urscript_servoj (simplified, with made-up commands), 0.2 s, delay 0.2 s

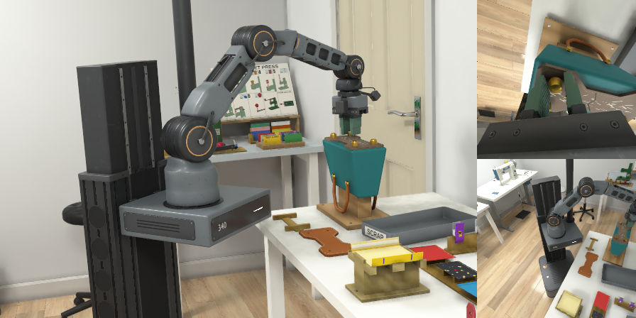R joints -65 37 74 -1 69 171, 290 493 242, 1 0 -100, 96 -27 1, 24. Torso joints 502. Base. Camera 1114 -1376 543, -54 82 -18, 84 54 -6
servoj([-1.1374, 0.6410, 1.2923, -0.0116, 1.2041, 2.9870])
rq_move(189)
set_torso([0.502])
set_base([0.000, 0.000, 0.0000])

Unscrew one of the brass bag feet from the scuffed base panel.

servoj([-1.1372, 0.6421, 1.2926, -0.0115, 1.2023, 2.9537])
rq_move(255)
set_base([0.000, 0.000, 0.0001])
